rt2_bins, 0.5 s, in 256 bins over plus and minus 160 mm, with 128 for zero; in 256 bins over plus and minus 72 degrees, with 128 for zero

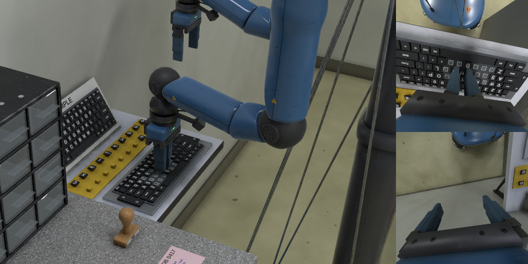R 511 -260 146, 0 0 -100, 0 100 0, 94. L 376 142 28, 0 0 -100, 0 100 0, 16. Base. Camera -233 1360 952, 33 -79 -52, -91 -42 5

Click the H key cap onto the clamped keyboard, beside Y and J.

0 128 128 128 128 128 128 0 128 125 132 128 128 128 171 128 128 128
